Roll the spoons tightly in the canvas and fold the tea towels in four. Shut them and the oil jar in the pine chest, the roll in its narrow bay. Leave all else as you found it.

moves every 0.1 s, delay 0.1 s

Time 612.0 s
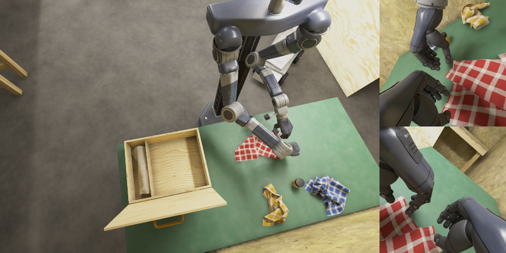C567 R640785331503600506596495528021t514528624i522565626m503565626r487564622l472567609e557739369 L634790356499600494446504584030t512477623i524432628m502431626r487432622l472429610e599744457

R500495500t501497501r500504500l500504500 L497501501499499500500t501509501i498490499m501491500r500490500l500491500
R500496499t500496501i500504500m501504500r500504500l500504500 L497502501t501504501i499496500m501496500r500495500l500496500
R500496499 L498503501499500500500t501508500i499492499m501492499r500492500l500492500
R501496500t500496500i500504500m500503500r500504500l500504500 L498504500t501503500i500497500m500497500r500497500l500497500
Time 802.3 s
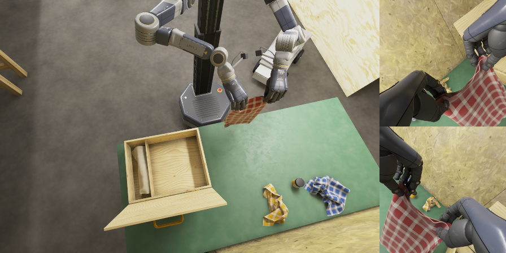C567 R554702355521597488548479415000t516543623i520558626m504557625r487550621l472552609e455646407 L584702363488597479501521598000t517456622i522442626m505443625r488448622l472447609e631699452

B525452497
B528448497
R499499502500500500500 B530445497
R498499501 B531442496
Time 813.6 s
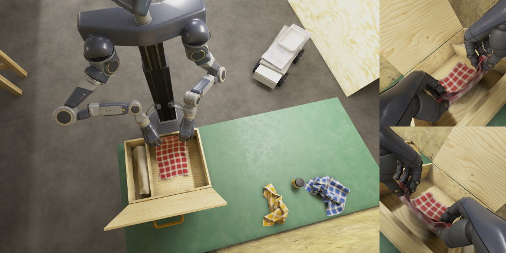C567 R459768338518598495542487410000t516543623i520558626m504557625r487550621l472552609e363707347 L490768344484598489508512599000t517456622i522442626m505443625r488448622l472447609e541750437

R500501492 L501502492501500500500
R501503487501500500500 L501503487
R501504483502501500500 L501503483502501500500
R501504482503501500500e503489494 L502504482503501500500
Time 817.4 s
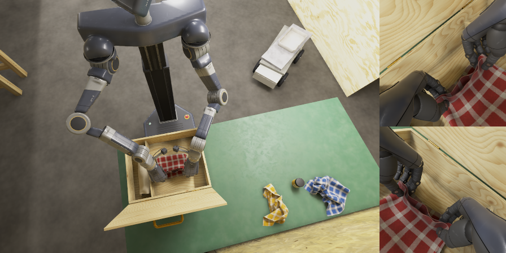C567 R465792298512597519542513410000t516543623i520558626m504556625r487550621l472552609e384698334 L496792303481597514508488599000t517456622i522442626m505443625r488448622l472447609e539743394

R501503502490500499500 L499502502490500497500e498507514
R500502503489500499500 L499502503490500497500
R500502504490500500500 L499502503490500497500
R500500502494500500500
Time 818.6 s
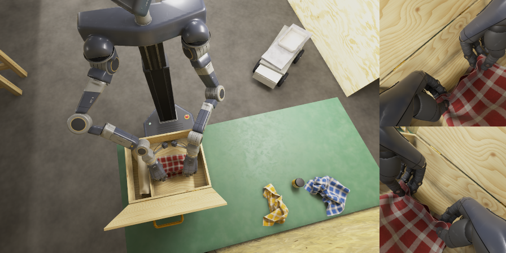C567 R466794297514599501542495409000t516543623i520558626m504557625r487550621l472552609e379709339 L496794303487599496508505600000t517456622i522442626m505443625r488448622l472447609e537749403

R500501501
R500501501
R500501501
L500500501
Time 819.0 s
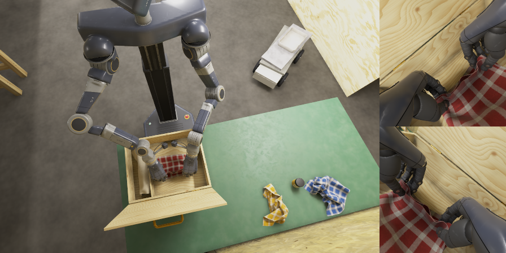C567 R466794297514599501542495410000t516543623i520558626m504557625r487550621l472552609e379710339 L496794303487599496508505600000t517456622i522442626m505443625r488448622l472447609e537749403

R500500501
R500500501
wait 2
Rt502514494i500487495r500501500l500501500 L500500501499501500500t500488495i498512496m500505498l500499500
R501499501499500500500t501505498i500493497m500498499r500504500l500504500 Lt499497499i499507498m500502499r500497500l500496500
R501499500498500499500t500495501i500499499m500502500r500508500l500506500 L499500500498500500500t499506502i499501500m500499500r500493500l500494500
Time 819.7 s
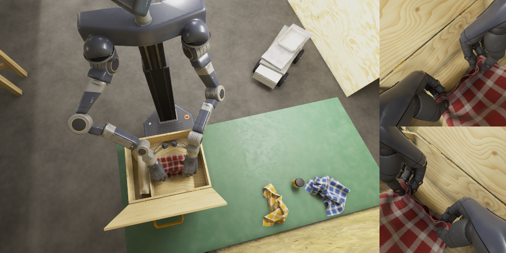C567 R466795297514599501542495410000t516543623i520558626m504557625r487551621l472552609e379710339 L496794303487599496508506600000t517456622i522442626m504443625r488448622l472447609e537749403

Rt499491502i500502500m500503500r500509500l500507500 Lt499511502i500498500m500496500r500491500l500492500
R501499500498500500500t499488502i500505500m500506500r500508500l500507500 L499500500498500500500t499513502i500496500m499494500r500492500l500493500
R501499499497500500500m500504500l500506500 L499499499497500499500t499508501m500496500r500496500
R501499500496500499500t500493500i500505500m500505500r500505500l500507500 L500499499496500499500t500506500i500495500m500496500r500496500l500495500
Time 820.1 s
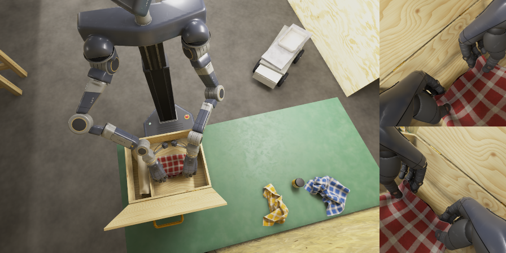C567 R466794297514599498542492410009t515535624i521559626m504560625r487560621l472560609e379712340 L495794302487599493508508599011t515465624i521440626m504440625r488440622l472438609e536749404

R501499500496500499500t500497500m500502500l500504500 L499498499496500500500t500503500m500497500r500497500l500496500
R501499500497500499500t500496500i500504500m500504500r500505500l500505500 L499499499496500500500t500504500i500496500m500495500r500495500l500495500
R501498499497500499500 L500499499497500499500i500497500
R501498498496500500500t500495500i500505500m500505500r500505500l500505500 L500499499497500499500t500505500i500495500m500495500r500495500l500495500
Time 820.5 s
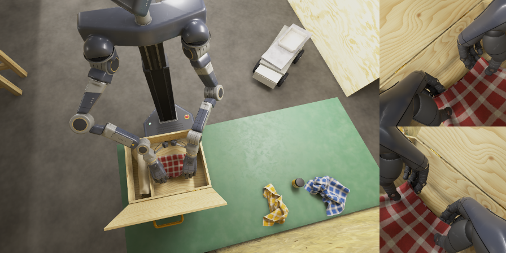C567 R467794296516599493542487410020t515529625i521564626m504564625r487565621l472567609e378715342 L495794301487598488508513599021t515471624i521435626m504435625r488435622l472433609e535750406

R501499498496500500500t500497500i500503500m500503500r500503500l500503500 L500498499496500499500t500503500i500497500m500497500l500497500
R501499499497500499500t500495500i500505500m500505500r500505500l500505500 L500498499t500505500i500495500m500496500r500495500l500495500
R501498499497500499500t500497500i500503500m500503500r500502500l500503500 L500499499498500500500r500497500
R501498499t500495500i500505500m500505500r500505500l500505500 L499499498497500500500t500505500i500495500m500495500r500495500l500495500
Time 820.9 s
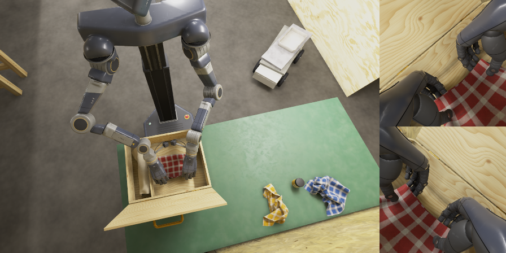C567 R467794295516598488542482411029t515524625i521569625m504569625r487570621l472572609e377717344 L495793300489598483509518598030t515475624i521431626m504430625r487430622l472428609e534751407

R501499499498500500500t500497500i500503500m500503500r500502500l500503500 L499499498i500497500m500497500r500497500
R501499499498500500500t500496500i500503500m500503500r500504500l500504500 L500498499498500499500t500503500i500497500m500497500r500497500l500497500
R501499499498500500500i500502500m500503500 L501498499t500503500i500498500m500498500r500498500l500498500
R501498499t500497500i500502500m500502500l500502500 L500498499499500500500
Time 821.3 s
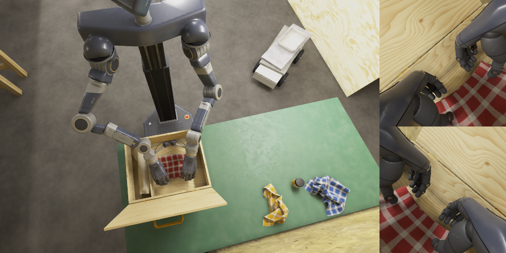C567 R468793294517597485542479412039t515519625i521574626m504574625r487575621l472577609e377719344 L495793299490597480509521597040t515480624i521425626m504426625r487425622l472423609e534751407

R501499499499500499500t500499500 L499499499499500500500
L500499500499500500500
hold
L500499501
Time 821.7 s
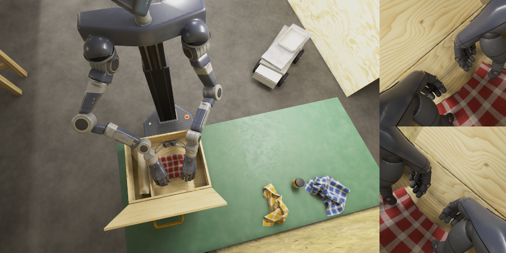C567 R468793293518597484542478412043t514518625i521576626m504576625r487576621l472578609e377720345 L495793298490597479509522597043t515482624i521425626m504425625r487424622l472422609e534751407

hold
R500498501 L500498501
R500491501 L500492501
R499483501e497487493 L501483501
R498474501e495480491 L502473502
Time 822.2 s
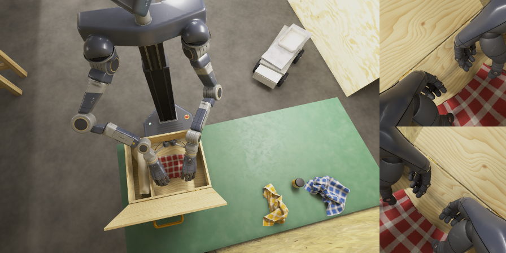C567 R468790293518597484542478412043t515518625i521576626m504576625r487576621l472578609e376717344 L495789298490597479509522597043t515482624i521425626m504425625r487424622l472422609e534751406

R497467502e493476491 L503466503
R497463502 L503464503
R497463502 L502464504
R496464502 L503464504e511491491
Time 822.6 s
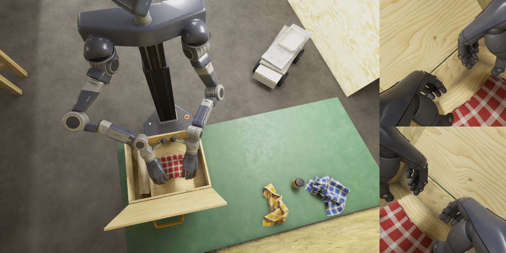C567 R467777293518597484542478412043t515518625i521576626m504576625r487576621l472578609e374710341 L496776299490597479509522597043t515482624i521425626m504425625r487424622l472422609e537750405

R494465501 L505465504e512490490
R491466500500501501500 L509466505500499500500e511491491
R489467500500502501500 L512468506500497500500e510492493
R485468500500503500500 L516469506500496500500
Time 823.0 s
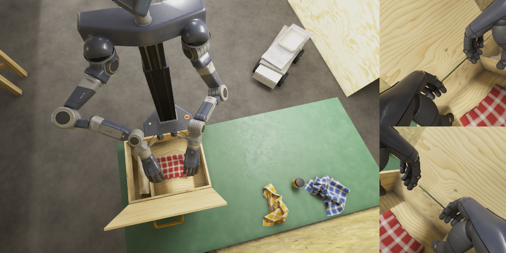C567 R464762293517597484541478411043t515518625i521576626m504576625r487576621l472578609e369698340 L499761300490597478508522597043t515482624i521425626m504425625r487424622l472422609e541746402

R483469499500503500500e487473504 L518470506501495500500
R481470498501503500500 L520470506501495500500
R481470498501503500500 L521470506500495500500
R481470498500503501500 L521471507500495500500
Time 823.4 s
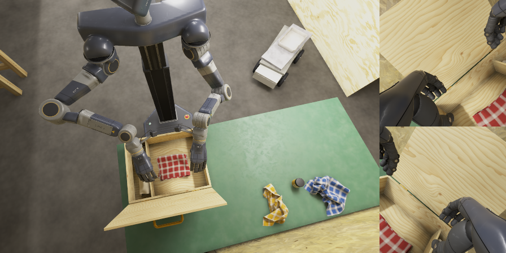C567 R456748292516597484537479410043t515518625i521576626m504576625r487576621l472578609e364687342 L507748303491597478501522598043t515482624i521425626m504425625r487424622l472422609e545743399

R482471498500502501500e489473509 L521472507501495500500
R484476498500502500500 L517477506501496500500
R489483500500502500500 L512483504
R495491500 L506491502500499500500
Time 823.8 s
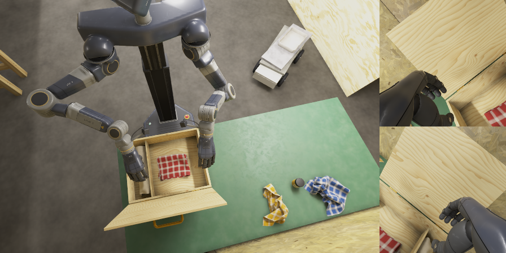C567 R448737291515597483533479408043t515518625i521576626m504576625r487576621l472578609e357676347 L516737305493597479494521598043t515482624i521425626m504424625r487424622l472422609e550738397

R498497500
hold
hold
hold
hold
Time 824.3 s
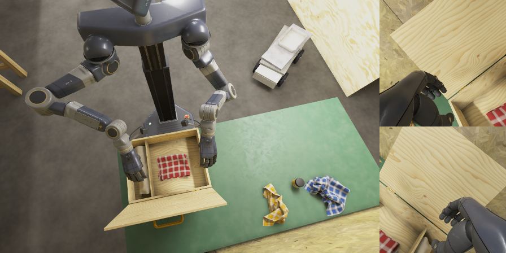C567 R448736291515597483533479408043t515518625i521576626m504576625r487576621l472578609e357675347 L516736305493597479494521598043t515482624i521425626m504424625r487424622l472422609e550738396

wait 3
B500502500
R500499502 B502507500
R501499502 B504516501
B506525502
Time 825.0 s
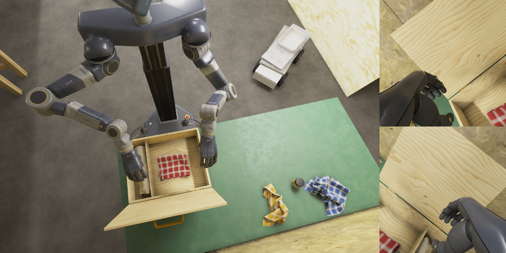C567 R449736291515597483533479408043t515518625i521576626m504576625r487576621l472578609e358675347 L517736305493597479494521598043t515482624i521425626m504424625r487424622l472422609e551738397

B507532503
B509539503
B510546503
B511552503
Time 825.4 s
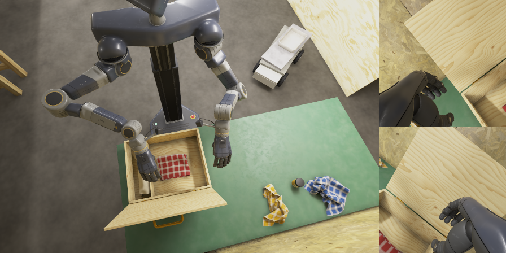C567 R467736290515597483534479408043t515518625i521576626m504576625r487576621l472578609e373675346 L535736305493597479493521598043t515482624i521425626m504424625r487424622l472422609e565738397

B512557504
B514561505
B515564505
B515567505
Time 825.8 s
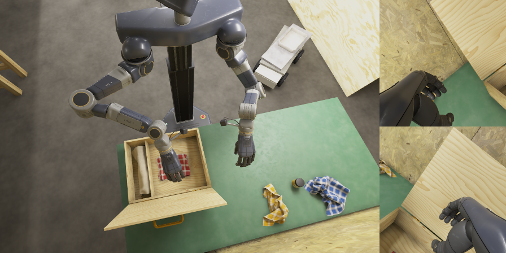C567 R498736290515597483535479409043t515518625i521576626m504576625r487576621l472578609e406675344 L566736306493597478491521597043t515482624i521425626m504424625r487424622l472422609e598738398

B515568504
B515568504
B515567505
B514565505
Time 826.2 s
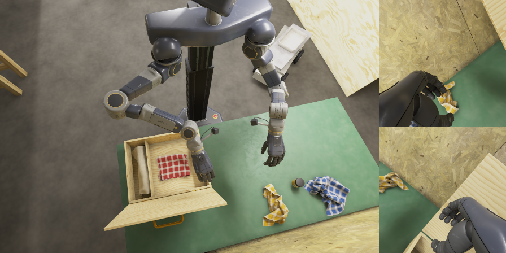C567 R527736291515597484536479409043t515518625i521576626m504576625r487576621l472578609e430675344 L595736307493597478490521597043t515482624i521425626m504424625r487424622l472422609e622738400

B514562505
B513559504
B512554504
B511548503
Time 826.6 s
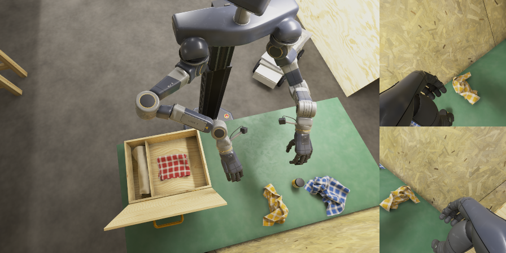C567 R557736292515597484538479410043t515518625i521576626m504576625r487576621l472578609e460675343 L624736309494597478489521597043t515482624i521425626m504424625r487424622l472422609e650738402

B509541503
B508535502
B506527502
B504519501
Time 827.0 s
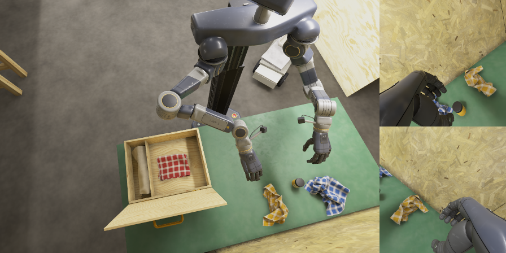C567 R576736292515597484538479410043t515518625i521576626m504576625r487576621l472578609e480675343 L643736310494597478488521597043t515482624i521425626m504424625r487424622l472422609e670738404

B502511501
hold
hold
hold
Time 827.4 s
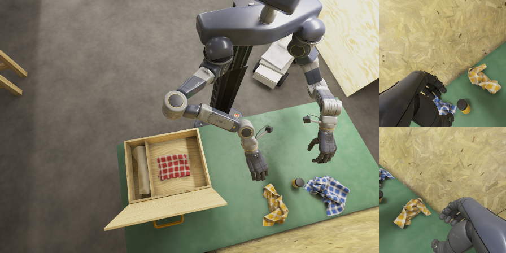C567 R580736293515597484539479410043t515518625i521576626m504576625r487576621l472578609e486675343 L647736311494597478488521597043t515482624i521425626m504424625r487424622l472422609e676738404

hold
hold
hold
hold
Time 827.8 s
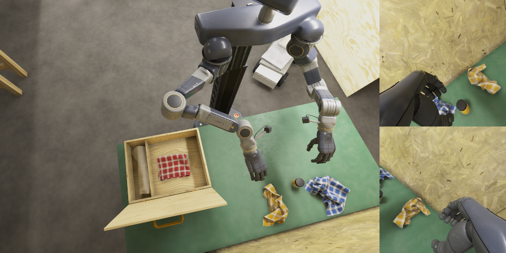C567 R579736292516597484539479410043t515518625i521576626m504576625r487576621l472578609e486675343 L647736311494597478488521597043t515482624i521425626m504424625r487424622l472422609e675738404

hold
hold
R506512494503498497500t500501500i500499500m500499500r500499500l500499500
R513524487507496493500t501502500
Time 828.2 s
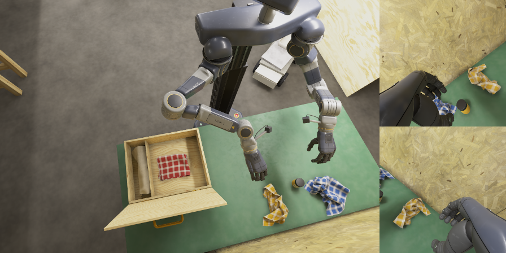C567 R580736292516597484539479410043t515518625i521576626m504576625r487576621l472578609e486675343 L647736311494597478488521597043t515482624i521425626m504424625r487424622l472422609e676738404

R515529484508495492500t501506499i500497499
R515529484508495492500t500501500i500499500r500499500l500498500e512514491
R515529485508495492500t500505500i500497500m500498500e515510490
R515529486508495492500t500499500i500501500m500499500r500498500
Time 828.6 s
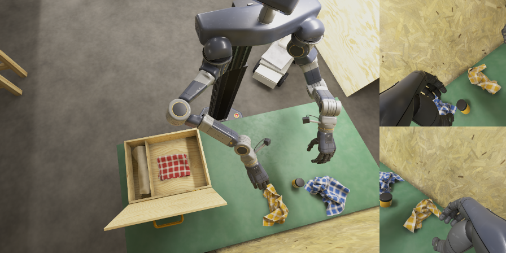C567 R587750285528596499544486411038t515521624i521574625m504575625r487575621l472576609e490683340 L647736310494597478488521597043t515482624i521425626m504424625r487424622l472422609e676738404

R515528485507495492500t500505500i500498500m500498500
R514528484507496492500t500499500l500499500
R515528484508496492500t500499500i500499500
R514528485507495492500m500499500r500499500l500499500
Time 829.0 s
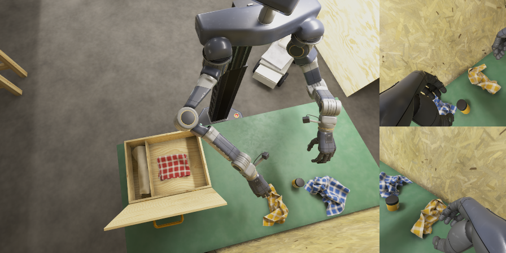C567 R595764278540590514549492413034t515523624i521572625m504573625r487573621l472575609e499697336 L647736311494597478488521597043t515482624i521425626m504424625r487424622l472422609e676738404

R510522491506496494500t500499500l500499500
R506515498504497496500r500499500l500499500
R505510500503498497500t500505499i500498500m500499500l500499500
R504510500503498498500t500501500r500499500l500499500
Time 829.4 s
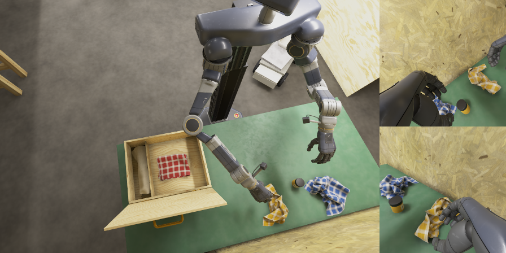C567 R599771275546586523553495415034t515523624i521572625m504572625r487572621l472574609e506711338 L647736311494597478488521597043t515482624i521425626m504424625r487424622l472422609e676738404

R504511500504498498500t500506499i500497500m500498500l500499500
R504511499504498497500t500498500i500501500m499500500r500499500l500499500
R505511499504498497500t500505500i500498500m500498500l500499500
R505511500503498497500t500498501i501500500m499500500r500498500l500498500
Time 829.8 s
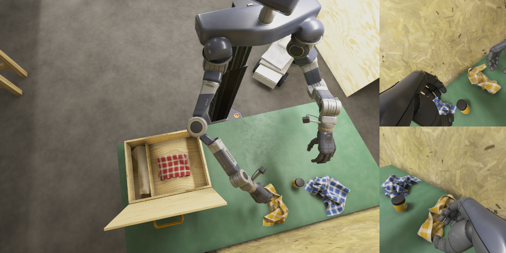C567 R601776275548583529555498417030t515525624i521570625m504571625r487571621l472573609e510716338 L647736311494597478488521597043t515482624i521425626m504424625r487424622l472422609e676738404

R504510500503499497500t500504500i500497500m500499500r500499500l500499500
R503510500504499497500t500498500i500500501
R502506500i499500500
Ri500501500
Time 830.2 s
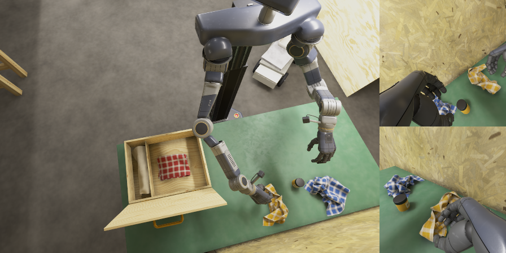C567 R603781274551579535557500418028t515526624i521569626m504570625r487570621l472572609e518720339 L647736311494597478488521597043t515482624i521425626m504424625r487424622l472422609e676738404

R500499501
Re503496498
hold
hold
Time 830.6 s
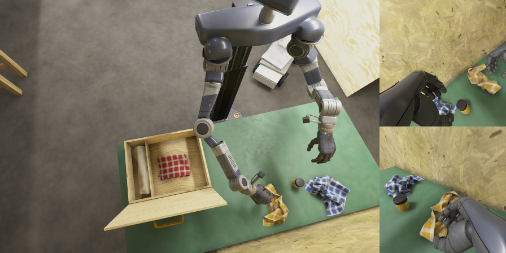C567 R603781274551579535557500418030t515525624i521569625m504570625r487570621l472572609e518719338 L647736311494597478488521597043t515482624i521425626m504424625r487424622l472422609e676738404

R499499507495501501500t500499500
R499499512489502503500
R498499515487503503500
R499498515487504502500
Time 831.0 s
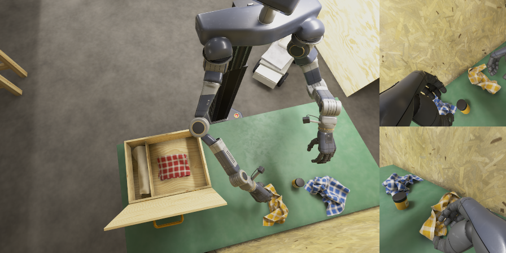C567 R603781277549583526555493417030t515524624i521569625m504570625r487570621l472572609e513720340 L647736311494597478488521597043t515482624i521425626m504424625r487424622l472422609e676738404

R500498515487504502500
R500499514488503503500
R499500511490503503500e494476490
R501500511492501501500e496489497
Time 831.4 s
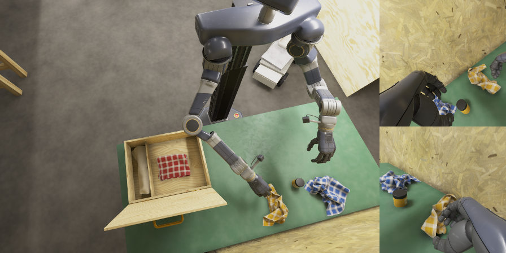C567 R602781282546588507551480417031t515524624i521569625m504570625r487570621l472572609e504715340 L647736311494597478488521597043t515482624i521425626m504424625r487424622l472422609e676738404

R503499513494500501500e493519513
R501499513492502502500i500501500m500501500r500501500l500501500e492545530
R498499512489504502500e496554540
R499501511487504502500e505553544
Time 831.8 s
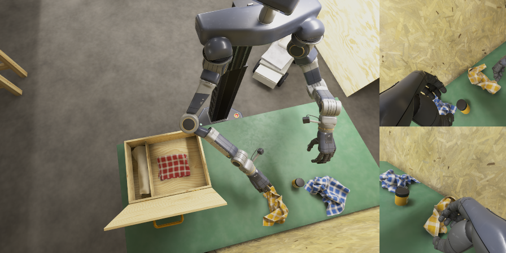C567 R603781286545589495550471418031t515524624i521570625m504570625r487570621l472572609e501722346 L647736311494597478488521597043t515482624i521425626m504424625r487424622l472422609e676738404

R501505509487505503500e515550545
R502507508488507503500t500499500e522545546
R503508508488507502500
R503509508488507502500
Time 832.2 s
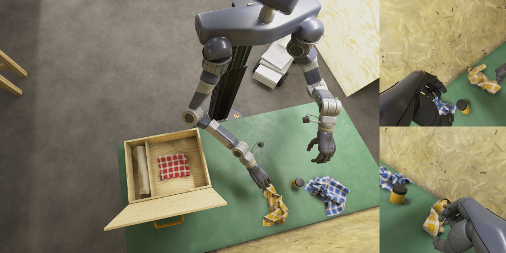C567 R603783289541588476544458421032t515523624i521570625m504571625r487571621l472573609e506743366 L647736311494597478488521597043t515482624i521425626m504424625r487424622l472422609e676738404

R503508509488507502500
R503507508488507502500i500501500r500501500l500501500
R503507508489507502500
R501509508490506503500
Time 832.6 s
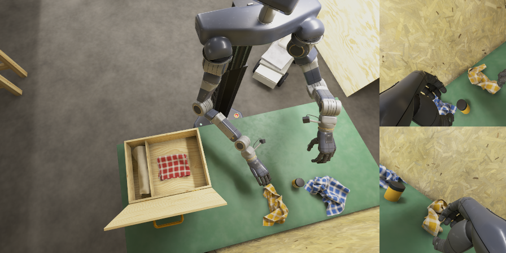C567 R604786291535583457537445425032t515523624i521571625m504571625r487571621l472573609e519755386 L647736311494597478488521597043t515482624i521425626m504424625r487424622l472422609e676738404

R500509507491505503500
R499507506492505502500
R499504505493504501500
R500500502495502501500
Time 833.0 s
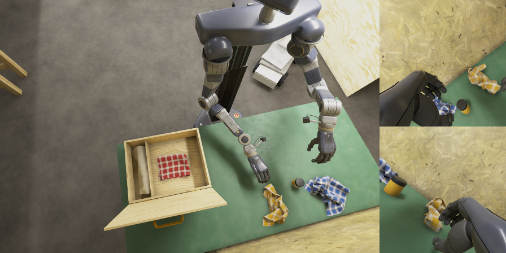C567 R605790294528578445533438429033t515523624i521571626m504571625r487572621l472574609e527758397 L647736311494597478488521597043t515482624i521425626m504424625r487424622l472422609e676738404

hold
R499499500499501500500
hold
R500499501
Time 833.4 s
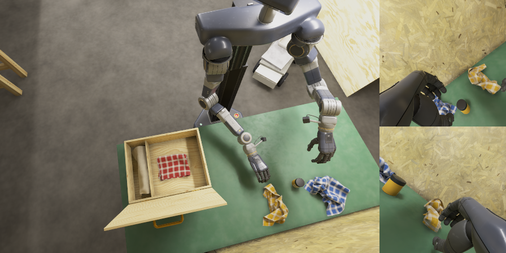C567 R605791294527577442533436431033t515523624i521571626m504571625r487572621l472574609e528758398 L647736311494597478488521597043t515482624i521425626m504424625r487424622l472422609e676738404

R500498500t500498500i500501500m500502500r500501500l500501500
R502495495503500501500
R505492490506500503500i500501500r500501500l500502500
R507491488508500504500t500499500i500501500m500501500r500501500e504497477
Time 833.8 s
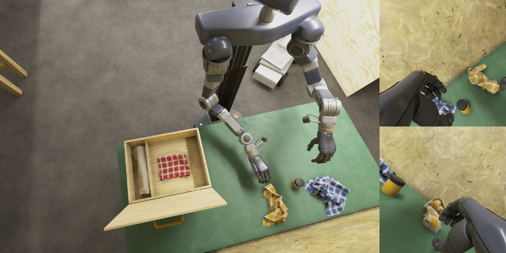C567 R605789292526579444533438429035t515522624i521572626m504572625r487573621l472575609e528758396 L647736311494597478488521597043t515482624i521425626m504424625r487424622l472422609e676738404

R508492488509500504500t500498500i500502500m500502500r500502500l500502500
R508491488509500504500
R506491488509500504500
R506495490509500504500i500501500l500501500
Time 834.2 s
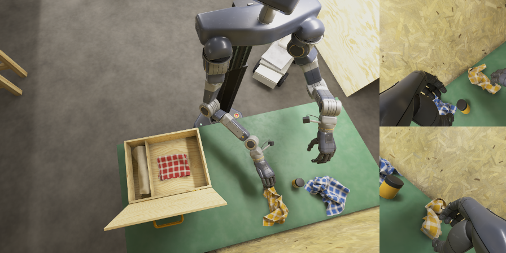C567 R609786286520588456537452420039t514520624i521574626m504574625r487575621l472577609e530755382 L647736311494597478488521597043t515482624i521425626m504424625r487424622l472422609e676738404

R505500492508500503500t501499500m500501500r500501500
R504502492507500503500
R503503492507500503500t500499500i500501500l500501500
R504503493507500503500
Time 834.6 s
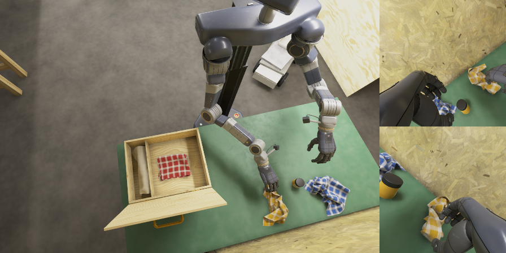C567 R611787283515593467539464416041t515519624i521575626m504575625r487575621l472577609e532751372 L647736311494597478488521597043t515482624i521425626m504424625r487424622l472422609e676738404

R504502493507500503500
R503503494505500502500
R501506498503500501500
R500508500
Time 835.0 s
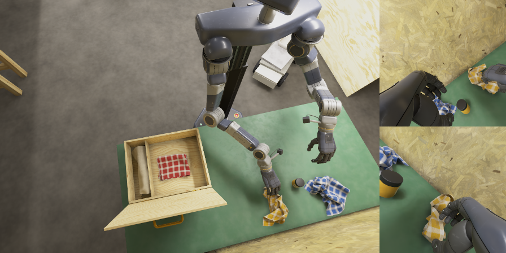C567 R613789280512596474540471413041t515519624i521575626m504575625r487576621l472578609e534749367 L647736311494597478488521597043t515482624i521425626m504424625r487424622l472422609e676738404

R499507500501500501500
R499508500
R500508500501500500500
R500506500501500500500
